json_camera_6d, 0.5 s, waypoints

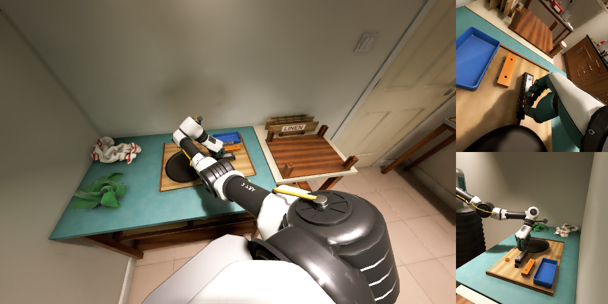R -63 14 825, -1 67 74, 100 6 -3, 17, tips 15 29 124, 24 62 125, 6 61 124, -10 40 61, -21 39 55. Base. Head -38 47. Camera 1493, 1 -67 -74
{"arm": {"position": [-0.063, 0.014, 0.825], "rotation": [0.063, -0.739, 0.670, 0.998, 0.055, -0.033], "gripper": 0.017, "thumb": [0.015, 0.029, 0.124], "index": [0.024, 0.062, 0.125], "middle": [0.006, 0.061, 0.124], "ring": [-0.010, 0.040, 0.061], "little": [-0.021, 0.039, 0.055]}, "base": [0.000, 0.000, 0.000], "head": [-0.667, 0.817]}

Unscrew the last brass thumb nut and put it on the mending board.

{"arm": {"position": [-0.064, 0.013, 0.825], "rotation": [-0.221, -0.723, 0.655, 0.975, -0.154, 0.158], "gripper": 0.002, "thumb": [0.017, 0.044, 0.119], "index": [0.023, 0.056, 0.122], "middle": [0.006, 0.056, 0.122], "ring": [-0.010, 0.041, 0.057], "little": [-0.021, 0.041, 0.052]}, "base": [0.000, 0.000, 0.000], "head": [-0.665, 0.816]}
